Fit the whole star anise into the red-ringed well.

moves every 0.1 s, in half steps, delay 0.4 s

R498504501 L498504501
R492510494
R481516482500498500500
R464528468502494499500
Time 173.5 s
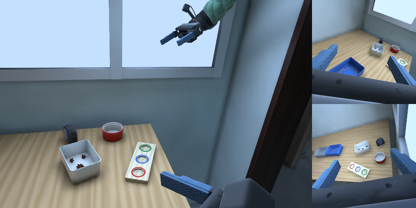C526 R514537473425543449451516586110e578452395 L494556299427523564566503575110e614621205

R451540455504490499500
R441550444504488499500
R435556437505484496500
R432560434507482496500 L498502501
R430560434508480498460e470544475
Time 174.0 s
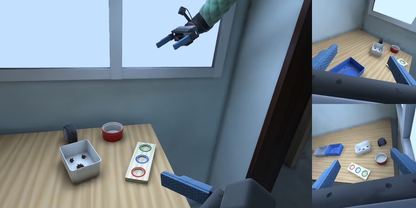C526 R508543466428544447448515584110e574456391 L494557299427523564566503575110e614621205

R430562434510478497460e471546477
R431562436511476495460e470550473
R433562435511476495469
R433564435513476494500
R434566439517476493500
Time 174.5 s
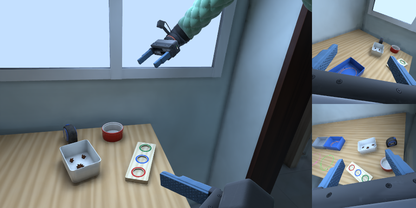C526 R490558448439550438434511574070e566468383 L494557299427523564566503575110e614621205

R433566437519476493500
R435568437521476492500e476562467
R438566440523476492500
R441566442526476491500
R445564449528480490500
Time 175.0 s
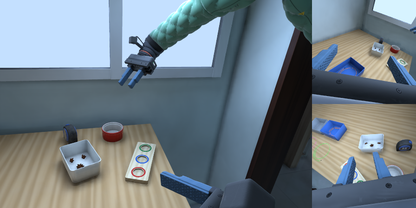C526 R472574431458562434419506558039e558485375 L494556299427523564566503575110e614621205

R448564452530482490500
R452562453530482490500e493564460
R457560456533484491500e494562462
R459560457533486491500e498562461
R463558464533488491500e499562465
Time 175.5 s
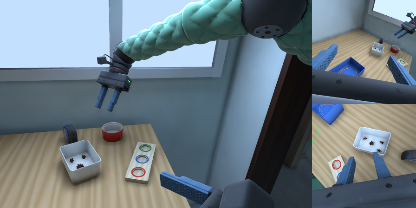C526 R457591416478580445409502541039e553503365 L494557299427523564566503575110e614621205

R468560465533490491500
R474554472529492492500
R480546479524494496500
R486536487520496497500
R491526490514496496500
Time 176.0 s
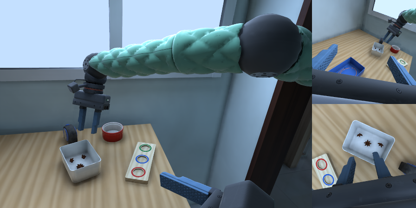C526 R446606404492595470404501529039e552520356 L494557299427523564566503575110e614621205

R494514493506498498500
hold
R501504502
hold
hold
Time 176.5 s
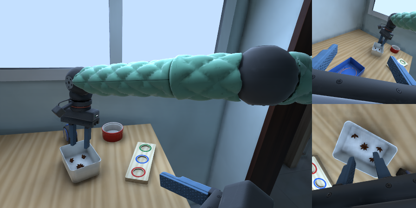C526 R443614400497599485403500525039e552530352 L494557299427523564566503575110e614621205

hold
hold
R499506504
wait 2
R499502502
hold
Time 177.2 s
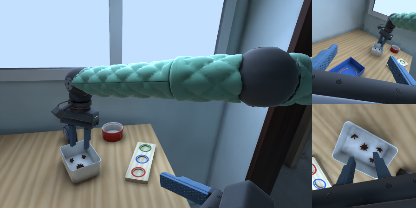C526 R443615400496599485403500525039e552530352 L494557299427523564566503575110e614621205

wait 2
Re500496500
hold
Re500490500 Le506494500
R501506502 L499504502
Re498490501 Le510490499
Re498490501 Le512490499
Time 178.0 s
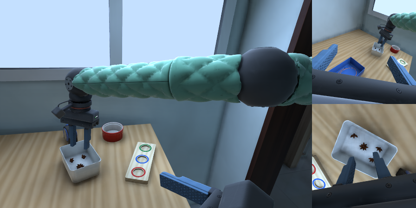C526 R443615400496599485403500525039e552530352 L494557299427523564566503575110e615621205

Re498486501 Le514486498
Re498488501 L501506502e515488500
R498504501e498486501 Le515486500
Re497486503 Le515484500
Re497486503 Le516482500
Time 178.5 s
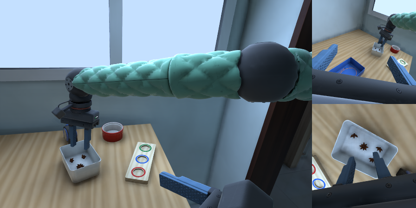C526 R443615400496599485403500525039e551527352 L494557299427523564566503575110e617618205

Re497484503 Le519480501
Re497482503 Le519478501
Re497482503 Le519478501
Re497482503 Le519476501
Re497482505 Le519474501
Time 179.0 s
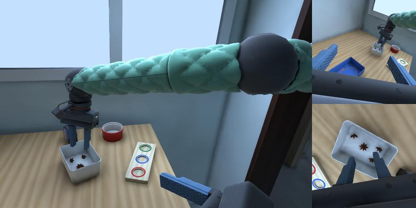C526 R443615400497599485403500525039e550523353 L494557299427523564566503575110e621613205

Re497480505 Le521474501
Re497482505 Le519474503
Re497482505 Le519474503
Re497482505 Le519474503
Re498482507 Le519472501
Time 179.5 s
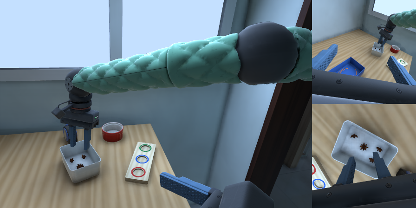C526 R443615400496599485403500525039e549518355 L494557299427523564566503575110e626607206

Re498482507 Le519472501
Re498484507 Le517472502
Re498484507 Le518472504
Re498482509 Le518472504
Re498482509 Le517470502
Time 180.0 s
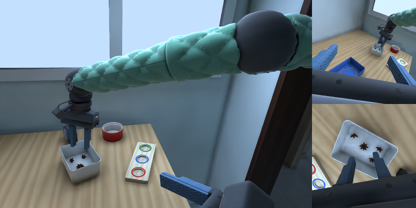C526 R443615400496599485403500525039e548514357 L494557299427523564566503575110e631599206

Re498484509 Le517470502
Re498486509 Le515472502
Re498484509 Le515472502
Re498484509 Le513470503
Re499486511 Le513470503
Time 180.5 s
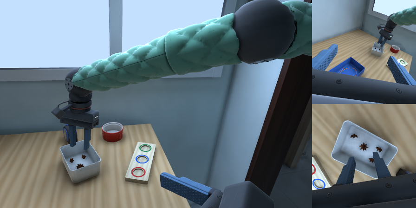C526 R443615400496599485403500525039e547510360 L494557299427523564566503575110e636592207

R499502502e499486511 Le513470503
Re499486511 Le513470503
Re499486511 Le513470503
Re501486510 Le511470503
Re499486513 Le511468503
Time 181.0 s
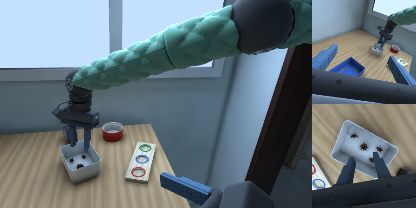C526 R443615400496599485403500525039e547506363 L494557299427523564566503575110e640584208

Re499488513 Le511468503
R499502502e499488513 Le509472504
Re501490510 L499500502e507476504
Re500492508 L499502502e507480502
R498502501e500492506 Le504482501
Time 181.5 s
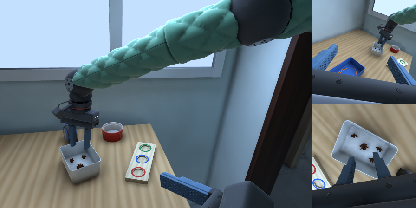C526 R443615400497599485403500525039e547502367 L494557299427523564566502575110e643575209

Re501494504 Le504486501
hold
Re501496504 L499500502e502490501
Le502490501
hold
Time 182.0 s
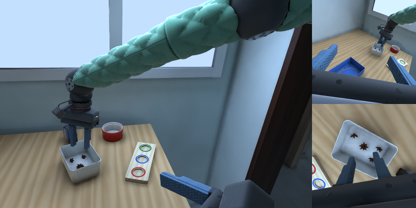C526 R443615400496599485403500525039e547500369 L494557299427523564566503575110e644570209

hold
hold
hold
hold
R498514501
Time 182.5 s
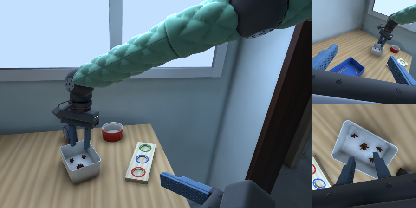C526 R443615400496599485403500525039e547500370 L494557299427523564566503575110e645569210

R498530499
R497548497
R496558495
R498558492
R498550492499500502497e501532525
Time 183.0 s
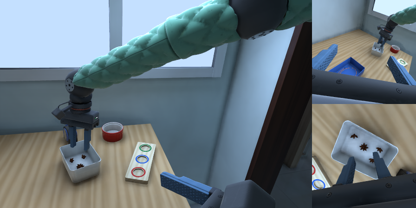C526 R443617400496599485403500525039e547502371 L494557299427523564566503575110e645569210

R496540495
R499534496500500500500
R498526499500500500497
R496518501
R498514501
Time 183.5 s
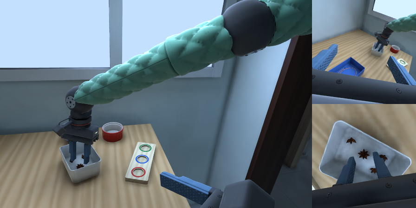C526 R442630398496599484403500525036e548512378 L494557299427523564566503575110e645568210

hold
hold
R500502500500500500497
hold
R498504501500500500497
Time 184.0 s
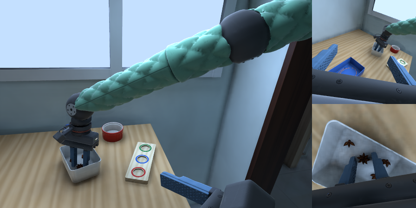C526 R442634398496599485403500525033e549516381 L494557299427523564566503575110e645568210

hold
R499504502499500498497
hold
hold
hold
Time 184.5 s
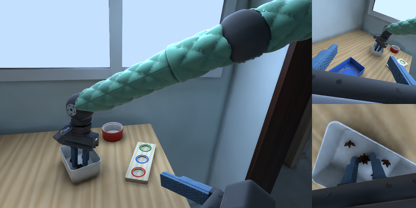C526 R442634397496599485403499525027e549516380 L494557299427523564566503575110e645568210

hold
hold
R498504501
hold
R498504501
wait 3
Re508516492
Re515530488
Re516532489
Re515530494
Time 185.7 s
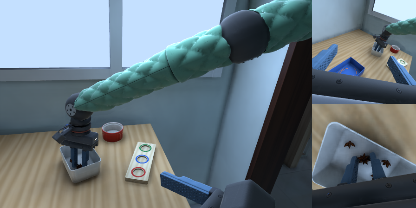C526 R442634397496599485403500525027e549516381 L494557299427523564566503575110e645568210

R499506502e515530496
Re517534495
Re518534497
Re519534501
Re516532504
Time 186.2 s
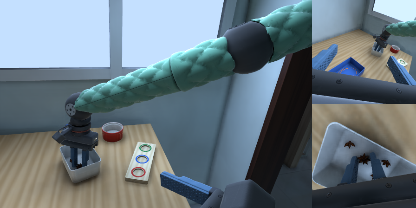C526 R442634397496599485403500525027e552524379 L494556299427523564566503575110e645569210

Re516532506
Re517532508
Re516532512
Re514530513
Re514530515
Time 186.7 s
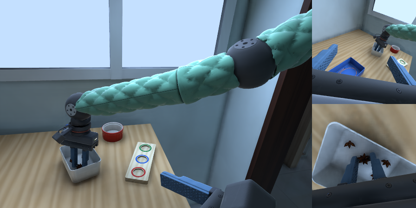C526 R442634397496599485403500525027e557533379 L494557299427523564566503575110e645569210

Re515528517
Re514528519
Re514526521
Re513526524
R497504503e512522528
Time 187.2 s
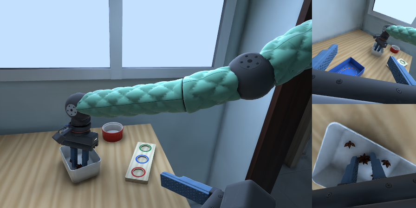C526 R442634397496599485403500525027e561541383 L494557299427523564566503575110e645569210

Re512522530
Re512520528
Re510520530
Re509518533
Re509516535
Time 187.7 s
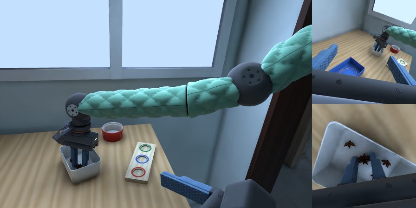C526 R442634397496599485403500525027e564548390 L494556299427523564566503575110e645569210

Re508512535
Re507510533
R499506502498500501500e505510534
R498504501e506510536
Re502506539
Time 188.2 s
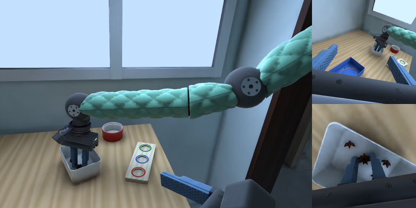C526 R442634397496599485403500525027e566552399 L494556299427523564566503575110e645569210

Re500502539
Re500500539
Re498498538
R499498502
R499486504e506506521
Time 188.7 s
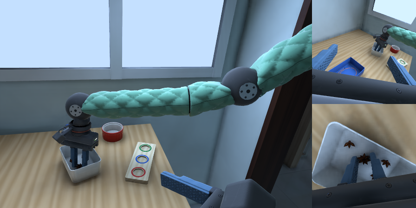C526 R442634397496599485403500525027e566554408 L494556299427523564566503575110e645569210

R503468503
R508452508
R519440509
R537432506
R558436501
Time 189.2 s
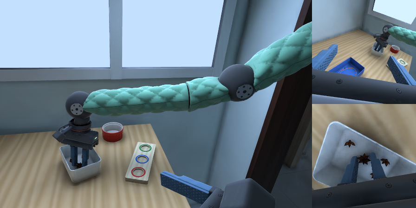C526 R442631398496599485403500525027e568556415 L494557299427523564566503575110e645569210

R578452495
R589472490
R594488487
R597504484
R597516482e584556510
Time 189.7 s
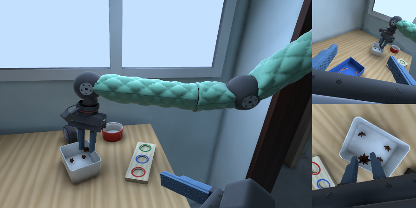C526 R453614399495599484403499525027e582570420 L494556299427523564566503575110e645569210

R593530483e581548517
R584542488e575540525
R564552491e561532519
R542554495
R522550496
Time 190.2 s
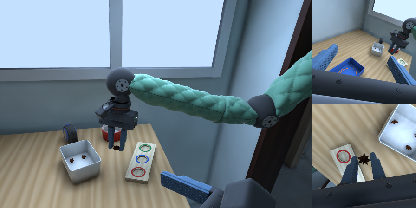C526 R479612394495599484403499525027e604586423 L494556299427523564566503575110e645568210

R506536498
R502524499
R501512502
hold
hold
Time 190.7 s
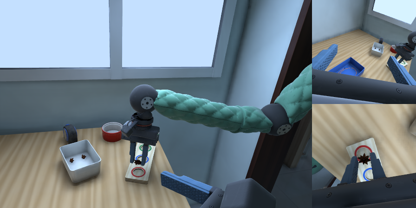C526 R492624392496599484403500525027e615592425 L494556299427523564566503575110e644569210

hold
R499514502
R499522504
R499524504
R499520502
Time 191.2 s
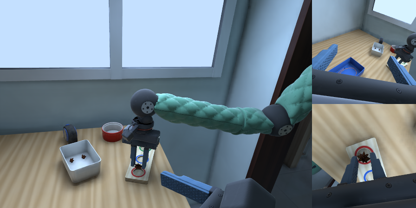C526 R493625392496599484403500525027e615592425 L494556299427523564566503575110e645569210

R499516502
R498514501502500499500
R498512501
R498510501
hold
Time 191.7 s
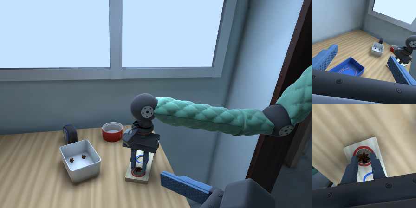C526 R493630393496599484403500525027e616592425 L494556299427523564566503575110e645569210

hold
R498504501
hold
R498504501500500500512
hold
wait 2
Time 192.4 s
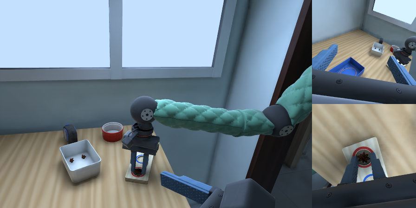C526 R493631393496599485403500525027e616592425 L494556299427523564566503575110e645569210

R498502501
R498488501498500501500
R498472501494502502500
R498462501485506504500
R498458501475510507540
R498460501469514508540
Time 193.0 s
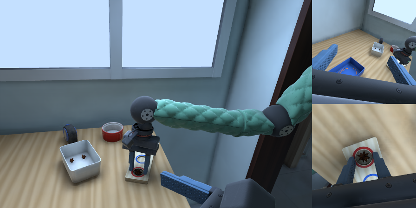C526 R493630393496599485403500525039e616592425 L494557299427523564566503575110e645569210

R498464501469514508540e528512488
R499466502470514510540
R496466501470514512540
R498466499468514513528
R498466501470514512500
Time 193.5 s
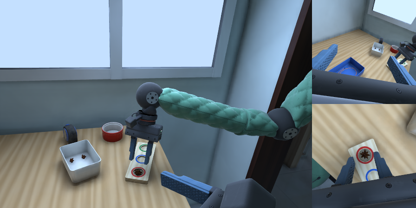C526 R493619393487593465406500534064e621595422 L494556299427523564566503575110e645569210

R499464502473514514500
R499466502475512513500
R498472501480508510500
R496478499488506508500
R498490501
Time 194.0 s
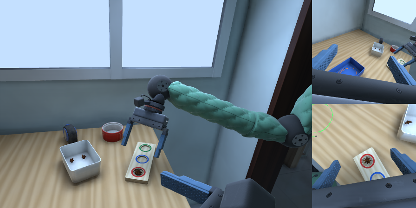C526 R493608393471577444411500546110e629598416 L494556299427523564566503575110e645568210

hold
hold
hold
hold
hold
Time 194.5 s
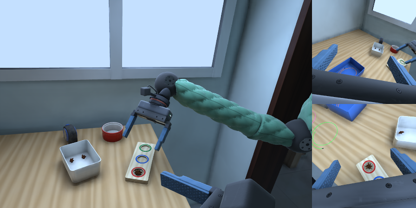C526 R493603393464569438413500550110e632599412 L494556299427523564566503575110e644568210

R496502499
hold
hold
R498504501
hold
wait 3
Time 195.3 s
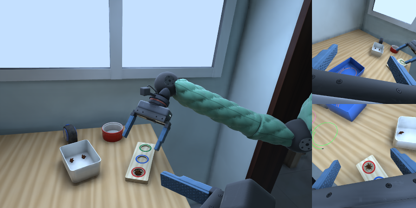C526 R493603393464569438413500550110e631599412 L494556299427523564566503575110e644568210

hold
hold
hold
hold
hold
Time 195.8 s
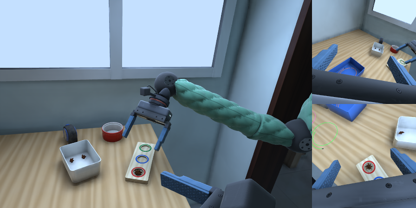C526 R493603393464569438413500550110e631599412 L494556299427523564566503575110e644568210

done
